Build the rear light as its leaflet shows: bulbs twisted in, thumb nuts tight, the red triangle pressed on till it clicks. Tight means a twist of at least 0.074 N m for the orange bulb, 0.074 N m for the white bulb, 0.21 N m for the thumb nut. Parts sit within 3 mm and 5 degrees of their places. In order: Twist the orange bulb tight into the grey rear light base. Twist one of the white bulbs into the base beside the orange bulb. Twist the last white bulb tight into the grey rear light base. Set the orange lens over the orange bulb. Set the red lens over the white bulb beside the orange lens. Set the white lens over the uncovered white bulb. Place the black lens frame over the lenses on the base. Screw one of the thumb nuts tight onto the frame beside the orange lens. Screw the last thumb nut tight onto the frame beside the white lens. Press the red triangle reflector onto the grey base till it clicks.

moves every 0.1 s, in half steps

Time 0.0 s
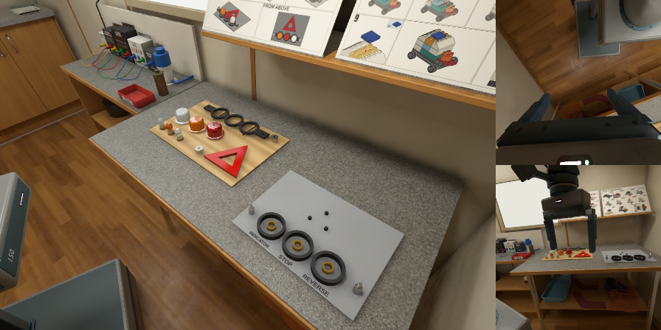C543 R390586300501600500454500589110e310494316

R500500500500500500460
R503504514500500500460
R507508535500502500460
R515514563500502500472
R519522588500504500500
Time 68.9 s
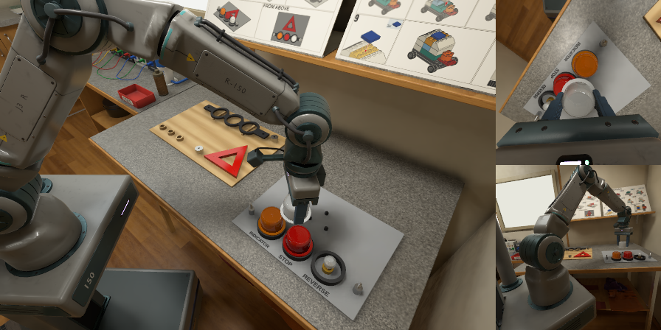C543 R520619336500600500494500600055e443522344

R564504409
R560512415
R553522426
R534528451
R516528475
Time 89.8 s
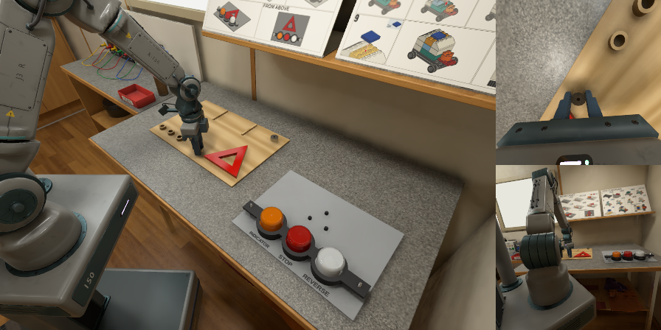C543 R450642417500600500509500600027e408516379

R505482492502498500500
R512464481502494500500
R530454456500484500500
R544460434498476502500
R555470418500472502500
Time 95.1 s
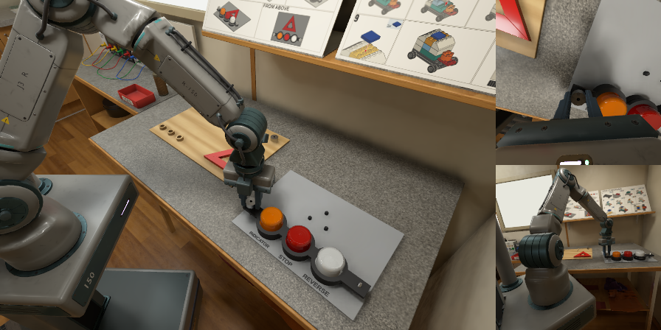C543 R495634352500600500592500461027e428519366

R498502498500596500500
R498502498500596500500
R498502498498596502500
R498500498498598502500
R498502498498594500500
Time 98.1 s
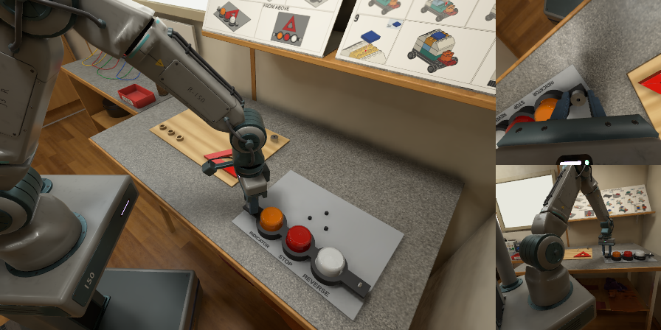C543 R494635352500600500460500592035e433514344

R500500500502390500500
R500500500502390500500
R500500500502390500500
R500500500500390500500
R500500500500390500500
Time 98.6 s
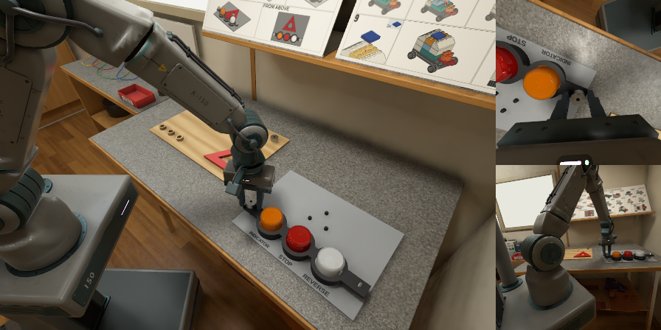C543 R495635352500600500401500516035e435514335

R500500500500390500500
R500500500502390500500
R500500500502390500500
R500500500502390500500e507504470
R498500500500390500500
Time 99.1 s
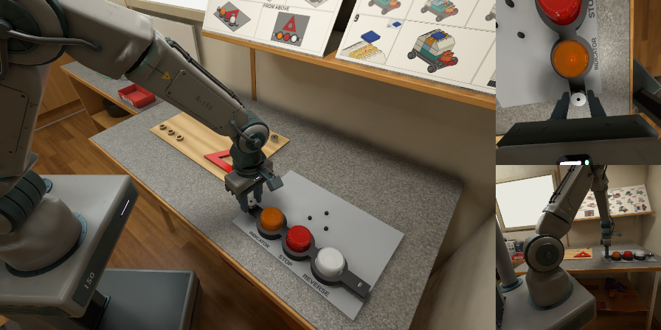C543 R495635352500600500426500433035e437515326

R500500500500390500500
R500500500502398500500
R500500500502434500500
R500500500500474500500
hold
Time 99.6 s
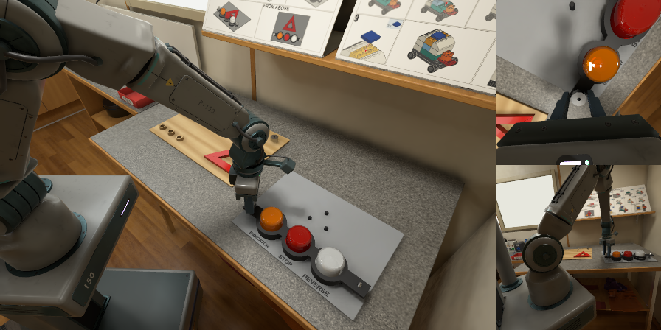C543 R494635352500600500486500401035e439516320

R500500500
R500500500500502500489
R500500500500506500500
R500500500500518500500
R500500500500554500497
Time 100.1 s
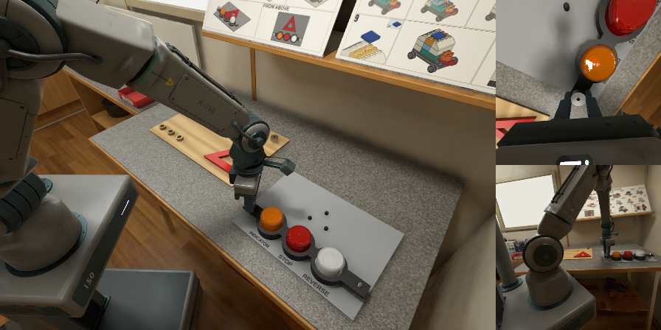C543 R494635352500600500476500403026e439516320

R500500500500588500500
R500500500500606500500
R500500500498610500500
R500500500498610500500
R500500500498610500500
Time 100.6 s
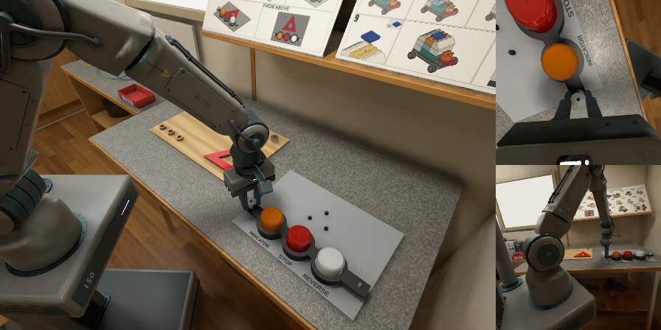C543 R495635352500600500407500463025e437514329

R498500500498610500500
R498500498498612500500
R498500498498612500500
R498500498498610500500
R498498498498610500500
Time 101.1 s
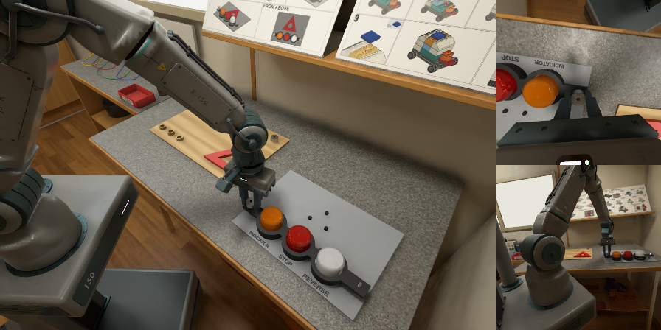C543 R495635352500600500413500550025e435514337

R498498498498610500500e490500541
R498498498498610500500
R498498498498610500500
R498498498498610500500
R498498500498610500500
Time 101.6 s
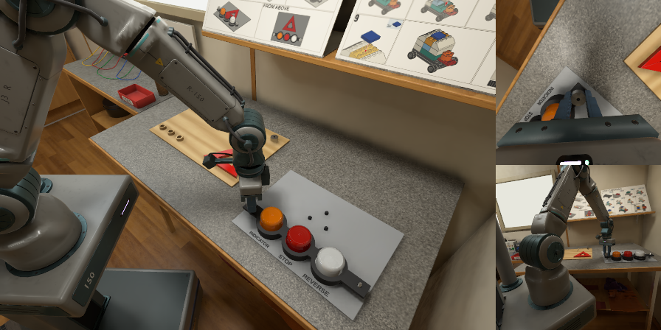C543 R495635352500600500505499600025e433514347

R498498500498610500500
R498498500498610502500
R498498500498610502500
R498498500498610500500
R498498500498610500500
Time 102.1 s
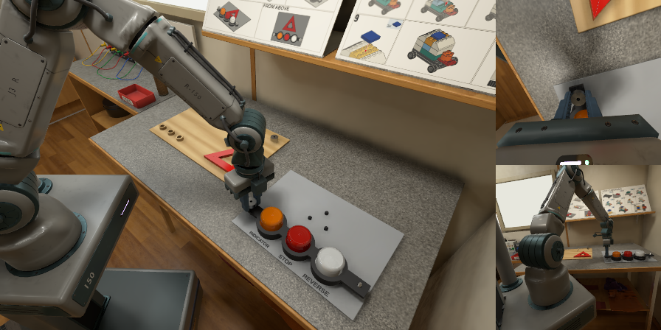C543 R495635352500600500586500550025e431516356

R498498500498610500500e490514545
R498498498498610500500
R498498498498610500500
R498498498498612500500
R498498500498612500500
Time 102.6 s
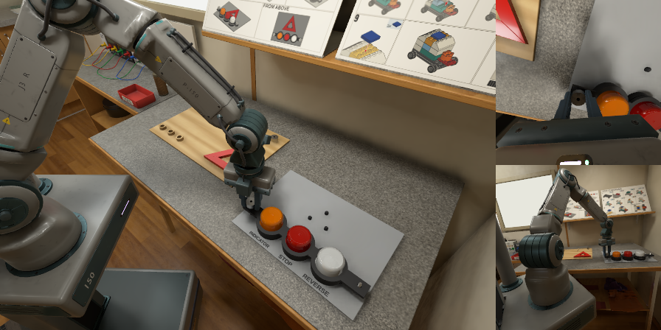C543 R495635352500600501589500455025e429520366

R500496500498610500500
R500496500498602500500
R500496498498566500500
hold
hold
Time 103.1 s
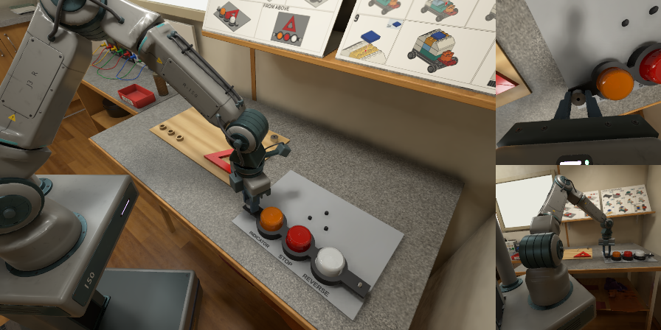C543 R494635352500600501549501413025e428524374

hold
R500496498500494500510
R500496498500482500500
R498498500500446500500
R498502502500408500500e504484474
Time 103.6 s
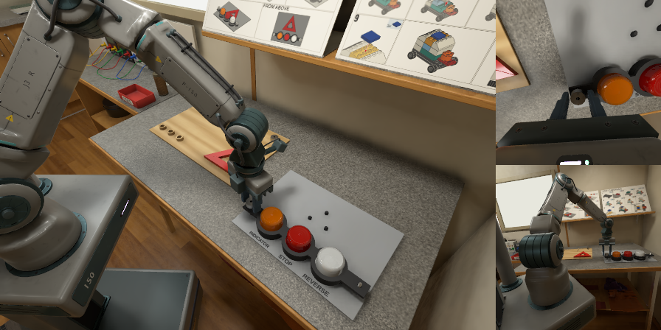C543 R494635352500600500570501429035e428522372

R498502500500388500500
R500500500500384500500
R500500500502384500500
R500500500502384502500
R500500500500384500500
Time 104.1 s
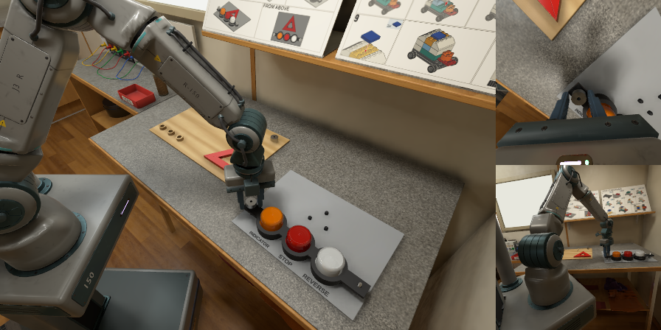C543 R494635352500600500597500525035e430517361

R500500500500384500500
R500498500502384500500
R500500500502384502500
R500500500502384500500
R500500500500384500500e505496468
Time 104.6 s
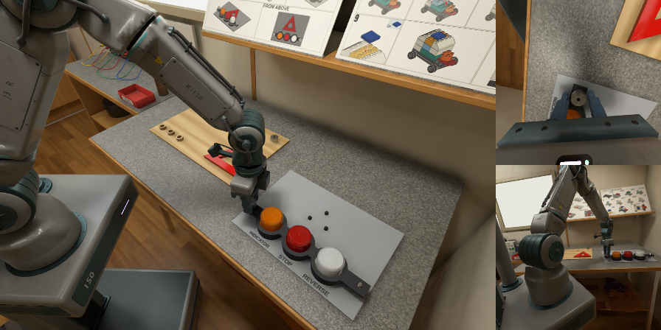C543 R495635352500600501527499596035e432515350

R498500500500384500500
R500500502500384502500
R500498498502384502500
R500500498502384500500
R500500500502384500500
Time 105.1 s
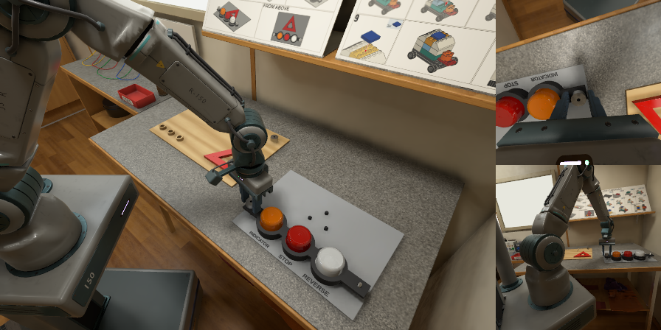C543 R494635352500600500430500571035e434514341

R500500502502384500500
R500500500502384500500
R500500500500384500500
R500500500500384500500e506502472
R500500500502386500500
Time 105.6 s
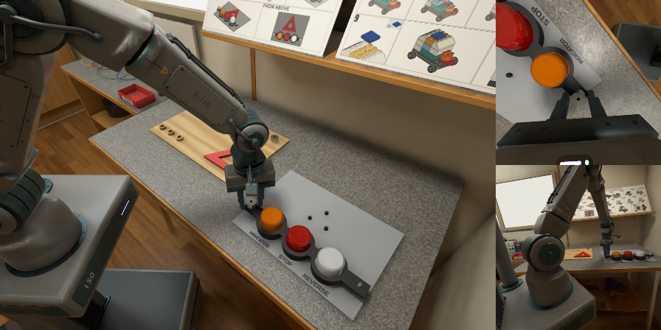C543 R495635352500600500403500475035e436514332

R498500500502386500500
R500500500502384500500
R500500500500384500500
R500500500500392500500
R500500500502430500500
